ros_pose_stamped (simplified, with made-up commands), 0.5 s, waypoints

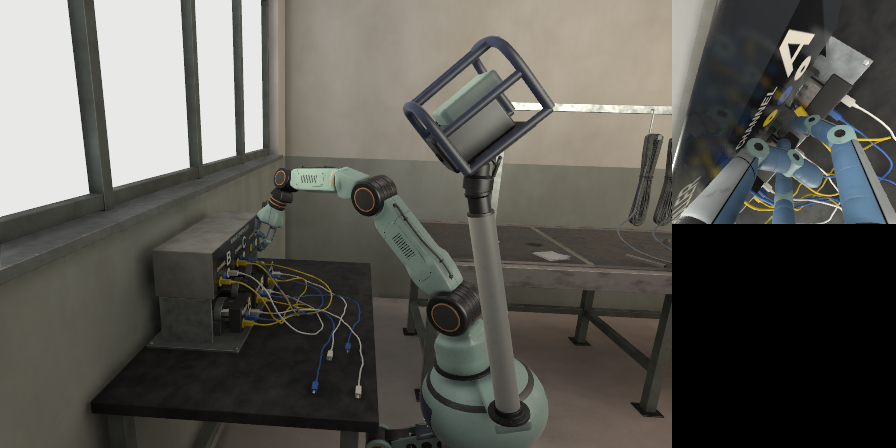R 592 -320 176, 41 1 -91, -91 -3 -41, 29, tips 0 28 102, 17 9 147, -17 9 147. Base. Camera 253 1047 599, 5 -97 -24, -100 -6 3
pose: {position: {x: 0.5921, y: -0.3204, z: 0.1761}, orientation: {x: -0.703, y: 0.680, z: -0.148, w: 0.149}}
gripper: {position: 0.0288}
thumb: {thumb_x: 0.0000, thumb_y: 0.0285, thumb_z: 0.1018}
index: {index_x: 0.0172, index_y: 0.0093, index_z: 0.1470}
middle: {middle_x: -0.0167, middle_y: 0.0093, middle_z: 0.1472}
base: {forward: 0.0000, left: 0.0000, turn_left: 0.000}

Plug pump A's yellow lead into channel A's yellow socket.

pose: {position: {x: 0.5777, y: -0.3227, z: 0.1741}, orientation: {x: -0.677, y: 0.675, z: -0.209, w: 0.209}}
gripper: {position: 0.0286}
thumb: {thumb_x: 0.0000, thumb_y: 0.0284, thumb_z: 0.1026}
index: {index_x: 0.0165, index_y: 0.0093, index_z: 0.1470}
middle: {middle_x: -0.0166, middle_y: 0.0087, middle_z: 0.1474}
base: {forward: 0.0002, left: 0.0003, turn_left: 0.000}
